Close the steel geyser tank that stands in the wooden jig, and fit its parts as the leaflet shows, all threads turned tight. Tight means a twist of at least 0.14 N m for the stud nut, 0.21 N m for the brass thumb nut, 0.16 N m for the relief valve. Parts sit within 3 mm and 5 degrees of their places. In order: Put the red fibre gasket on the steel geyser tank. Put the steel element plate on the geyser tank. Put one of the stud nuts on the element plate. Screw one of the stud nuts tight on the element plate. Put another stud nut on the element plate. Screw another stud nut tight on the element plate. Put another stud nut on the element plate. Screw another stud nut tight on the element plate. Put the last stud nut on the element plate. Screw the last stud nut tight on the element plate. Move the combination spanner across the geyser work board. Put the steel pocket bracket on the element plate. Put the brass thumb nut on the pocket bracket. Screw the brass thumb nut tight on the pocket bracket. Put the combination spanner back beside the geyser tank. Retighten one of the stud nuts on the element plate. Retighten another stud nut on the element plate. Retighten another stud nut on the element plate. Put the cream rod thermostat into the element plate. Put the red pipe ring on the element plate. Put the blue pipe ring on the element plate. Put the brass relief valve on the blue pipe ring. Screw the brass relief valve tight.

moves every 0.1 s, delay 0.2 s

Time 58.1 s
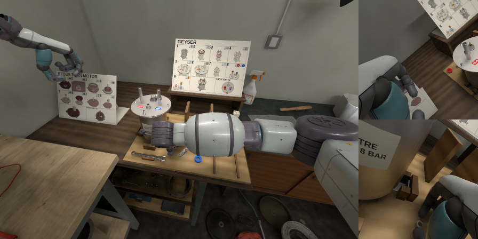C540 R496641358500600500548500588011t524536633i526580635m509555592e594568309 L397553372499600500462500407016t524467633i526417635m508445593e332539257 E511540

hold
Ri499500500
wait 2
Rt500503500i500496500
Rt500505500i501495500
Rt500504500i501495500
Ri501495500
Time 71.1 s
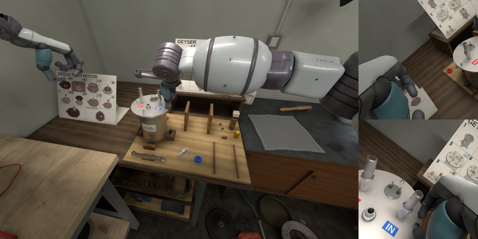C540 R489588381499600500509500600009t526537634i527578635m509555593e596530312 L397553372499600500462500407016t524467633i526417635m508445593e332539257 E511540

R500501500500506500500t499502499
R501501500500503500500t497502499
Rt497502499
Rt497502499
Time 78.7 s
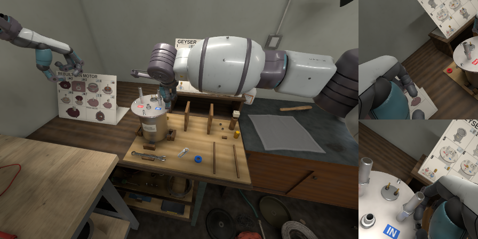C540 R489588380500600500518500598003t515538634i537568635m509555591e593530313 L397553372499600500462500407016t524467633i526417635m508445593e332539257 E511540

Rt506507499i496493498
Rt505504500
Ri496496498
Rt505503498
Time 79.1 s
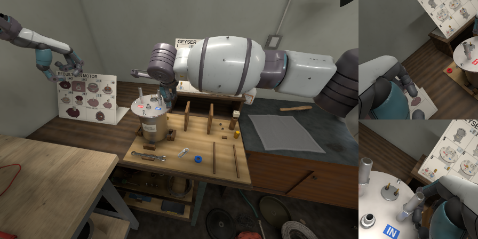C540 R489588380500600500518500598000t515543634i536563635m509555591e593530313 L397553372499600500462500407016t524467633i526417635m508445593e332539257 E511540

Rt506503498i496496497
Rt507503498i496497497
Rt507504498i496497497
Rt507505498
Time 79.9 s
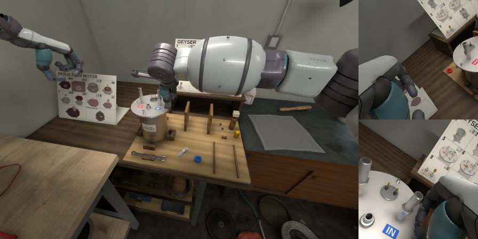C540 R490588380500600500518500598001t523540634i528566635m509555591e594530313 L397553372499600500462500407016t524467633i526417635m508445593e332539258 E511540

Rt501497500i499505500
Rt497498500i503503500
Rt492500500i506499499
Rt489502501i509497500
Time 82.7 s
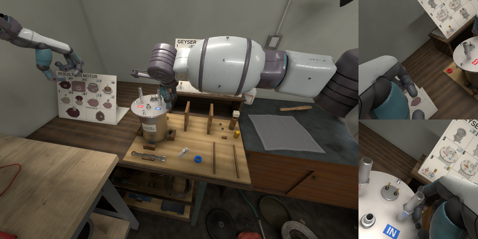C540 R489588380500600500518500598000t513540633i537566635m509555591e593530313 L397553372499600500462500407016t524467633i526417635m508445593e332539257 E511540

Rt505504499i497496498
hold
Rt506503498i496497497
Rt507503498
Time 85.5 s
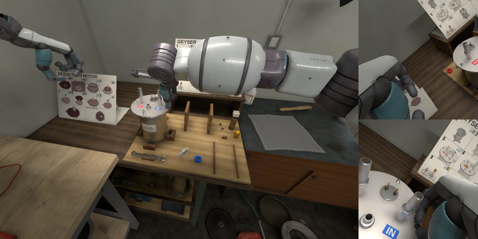C540 R490588380500600500518500598001t520540634i530566635m509555591e593530313 L397553372499600500462500407016t524467633i526417635m508445593e332539257 E511540

Rt502499500i499501500
Rt502497499i499504499
Ri499505499
Rt498498500i502504500
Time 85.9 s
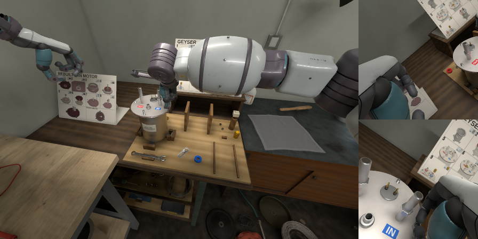C540 R490588380500600500518500598002t524539634i528567635m509555591e593530313 L397553372499600500462500407016t524467633i526417635m508445593e332539257 E511540

Rt493500500i506500500
Rt489501500i509497500
Rt490503500i507496500
Rt495504500i503496500
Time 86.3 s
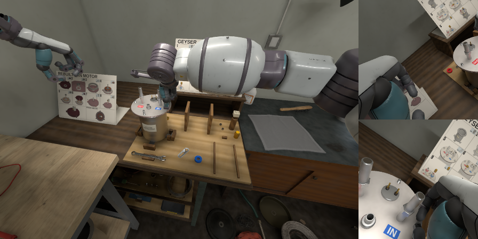C540 R489588380500600500518500598006t522537633i530571635m509555591e593530313 L397553372499600500462500407016t524467633i526417635m508445593e332539257 E511540

Rt501506500i499494499
Rt505507499i496493498
Rt506505499i496494498
hold
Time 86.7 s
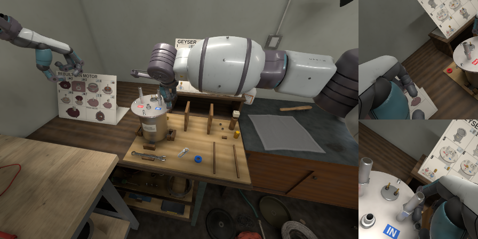C540 R489588380500600500518500598000t513541633i536565634m509555591e593530313 L397553372499600500462500407016t524467633i526417635m508445593e332539257 E511540

Rt505503499i497496498
Rt506503499
Rt507503498i496497497
Rt508503498
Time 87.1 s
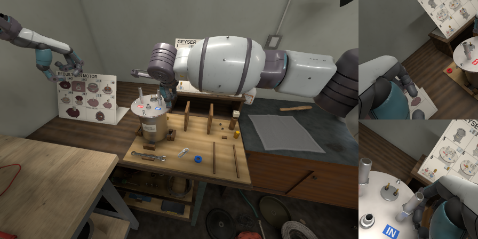C540 R489588381500600500518500598000t515542634i534564635m509555591e593530313 L397553372499600500462500407016t524467633i526417635m508445593e332539257 E511540

Rt508504498i496497497
Rt508505498
Ri499496498
Rt503500499i499501500
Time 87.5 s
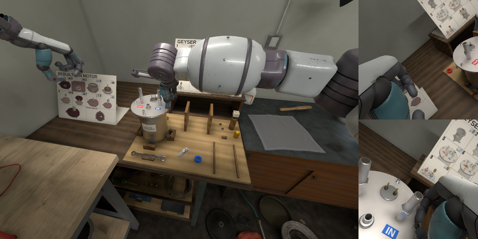C540 R490588380500600500518500598000t520540634i530566635m509555591e593530313 L397553372499600500462500407016t524467633i526417635m508445593e332539257 E511540

Rt502498499i499503500
Rt501497499i499505499
Rt500497500i501504500
Rt495499500i504502500
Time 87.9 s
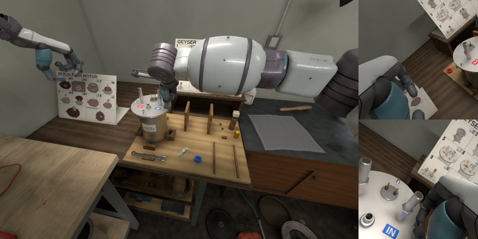C540 R489588380500600500518500598002t524539633i528567635m509555591e593530313 L397553372499600500462500407016t524467633i526417635m508445593e332539257 E511540

Rt491501500i508498500
Rt490503500i509496500
Rt493503500i505495500
Rt499505500i501495499
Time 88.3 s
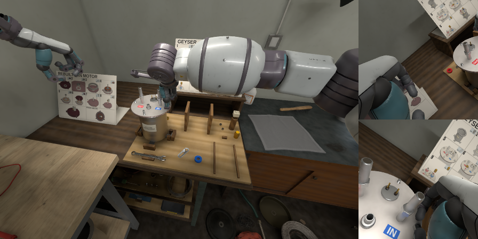C540 R489588380500600500518500598005t518537633i534570635m509555591e593530313 L397553372499600500462500407016t524467633i526417635m508445593e332539257 E511540

Rt504507499i497493498
Rt505507499i495493498
Rt505504499
Ri497496498
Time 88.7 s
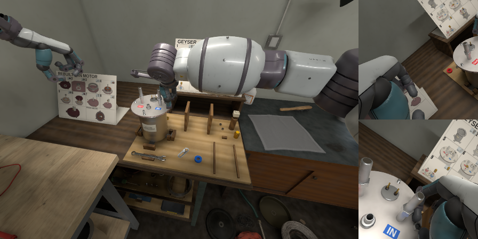C540 R489588380500600500518500598000t515542633i536564634m509555591e593530313 L397553372499600500462500407016t524467633i526417635m508445593e332539257 E511540

Rt506503498i497497497
Rt507503498
Rt508503498i497497497
Rt508503498i497497498
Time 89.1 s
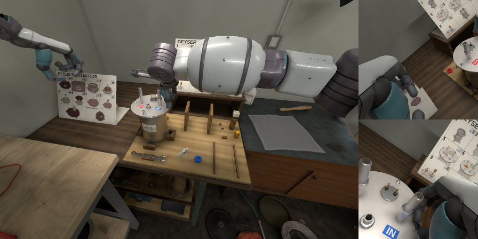C540 R490588381500600500518500598000t516542634i533564635m509555591e593530313 L397553372499600500462500407016t524467633i526417635m508445593e332539257 E511540

Rt508503498i496497498
Rt508504498
Rt508505498i500498499
Rt505499500i500503501
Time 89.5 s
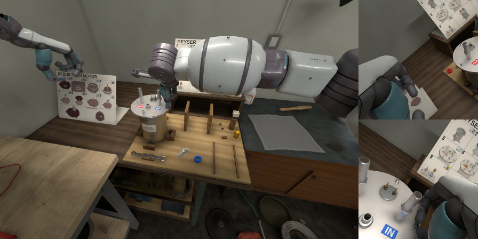C540 R490588381500600500518500598000t520540634i528565634m509555591e594530313 L397553372499600500462500407016t524467633i526417635m508445593e332539257 E511540

Rt504497499i499506500
Rt502497499
Rt497498500i502503500
Rt492500500i507499500
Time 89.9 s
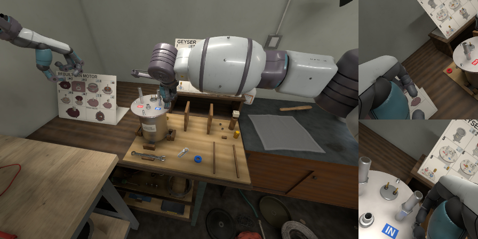C540 R489588380500600500518500598004t525537633i527569634m509555591e593530313 L397553372499600500462500407016t524467633i526417635m508445593e332539257 E511540

Rt489502500i509497500
Rt491503500i507496500
Rt497504500i502495500
Rt502506499i498494499
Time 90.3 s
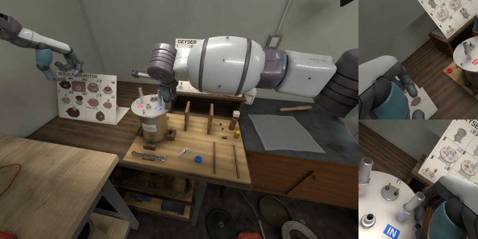C540 R489588380500600500518500598005t517537633i534569635m509555591e593530313 L397553372499600500462500407016t524467633i526417635m508445593e332539257 E511540

Rt505508499i496493498
Rt506505499
Ri497496498
Ri497497498
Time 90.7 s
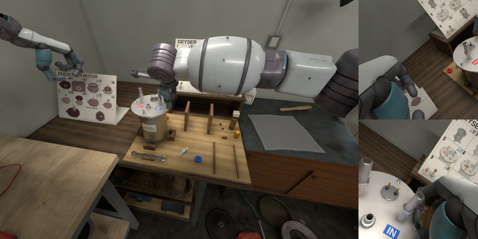C540 R489588380500600500518500598000t515542633i535563634m509555591e593530313 L397553372499600500462500407016t524467633i526417635m508445593e332539257 E511540

Rt505504498i496497497
Rt506504498
Rt507504498i496497498
Rt507504498
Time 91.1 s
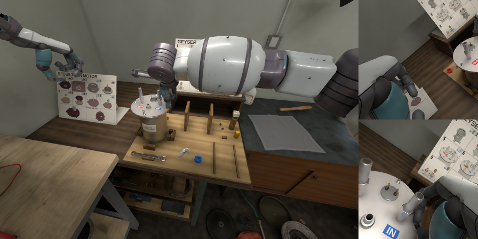C540 R489588380500600500518500598000t517541634i533564635m509555591e593530313 L397553372499600500462500407016t524467633i526417635m508445593e332539257 E511540

Rt507505497i498497498
Rt506505497i499497498
Rt503500499i499502500
Rt502498500i499504500
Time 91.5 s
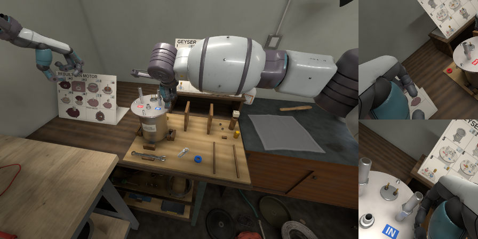C540 R490588380500600500518500598001t522539634i529566635m509555591e593530313 L397553372499600500462500407016t524467633i526417635m508445593e332539258 E511540

Rt501497500i499506500
Rt499497500i501504500
Rt494499500i505501500
Rt491501500i509497500
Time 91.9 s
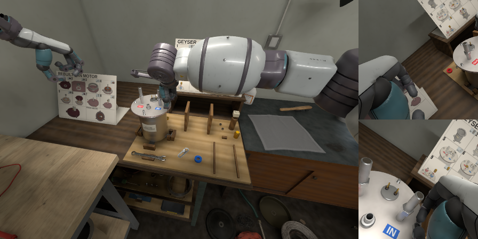C540 R489588380500600500518500598006t524537633i527571635m509555591e593530313 L397553372499600500462500407016t524467633i526417635m508445593e332539257 E511540

Rt490503500i508496500
Rt494504500i504496500
Rt500506499i500495499
Rt504507499i496493498
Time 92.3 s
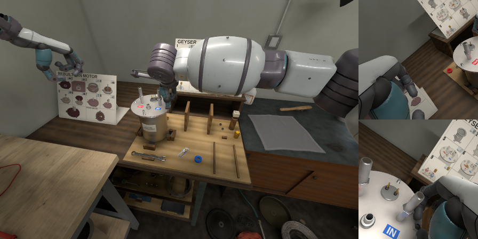C540 R489588380500600500518500598003t514538633i537568635m509555591e593530313 L397553372499600500462500407016t524467633i526417635m508445593e332539257 E511540

Rt506507499i496493498
Rt505504499
Rt505503499i497496498
Rt506503498
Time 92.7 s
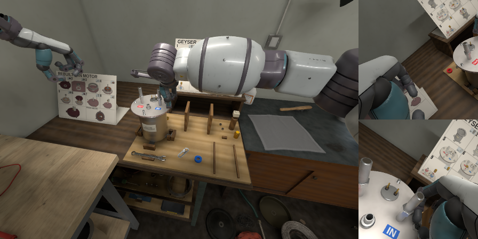C540 R489588380500600500518500598000t515543633i535564635m509555591e593530313 L397553372499600500462500407016t524467633i526417635m508445593e332539257 E511540

Rt507503498i496497497
Rt507503498i496497497
Rt507504498i496497497
Rt507504498i497496497
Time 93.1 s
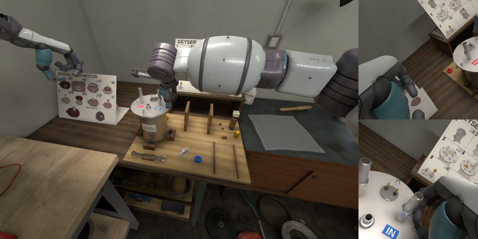C540 R490588380500600500518500598000t518540634i533565635m509555591e593530313 L397553372499600500462500407016t524467633i526417635m508445593e332539257 E511540

Ri498496498
Rt505505498
Rt502498500i499503500
Rt502497499i500506499
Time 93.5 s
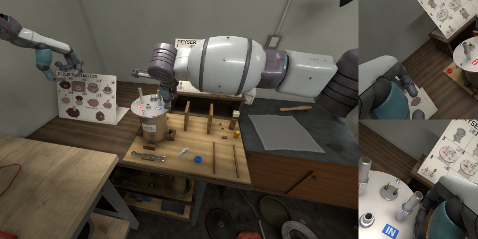C540 R490588380500600500518500598001t523539634i528566635m509555591e594530313 L397553372499600500462500407016t524467633i526417635m508445593e332539258 E511540

Rt500497499
Rt496499500i503503500
Rt491500500i507499500
Rt489502500i509496500
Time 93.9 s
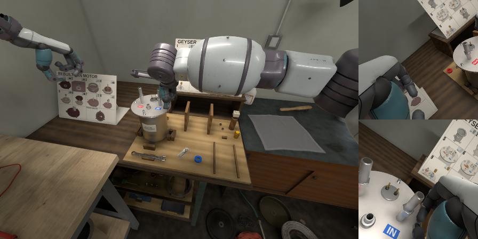C540 R489588380500600500518500598006t525537633i528571634m509555591e593530313 L397553372499600500462500407016t524467633i526417635m508445593e332539257 E511540

Rt492504500i506495500
Rt498505500i501495500
Rt503507500i497494499
Rt506507499i496493498
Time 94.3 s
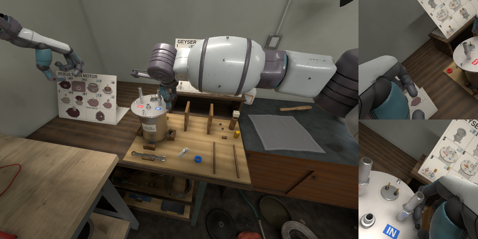C540 R489588380500600500518500598001t513539633i537567635m509555591e593530313 L397553372499600500462500407016t524467633i526417635m508445593e332539257 E511540

Rt505504499
Rt505503499i497496498
Rt506503498
Rt506503498i496497497
